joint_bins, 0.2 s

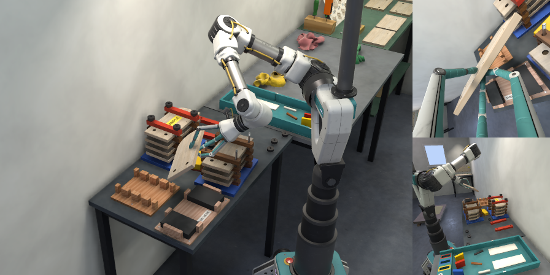R joints 120 14 -108 125 -117 95 125, 513 -22 265, 76 -19 -62, -60 15 -79, 7, tips 0 -15 195, 3 7 196, -3 7 195. Torso joints 361. Base. Camera 606 1582 1437, -7 -82 -57, -100 9 0

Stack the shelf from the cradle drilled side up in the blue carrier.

128 128 128 128 128 128 128 77 128 128 128 128 128 128 128 128 128 128 103 122 113
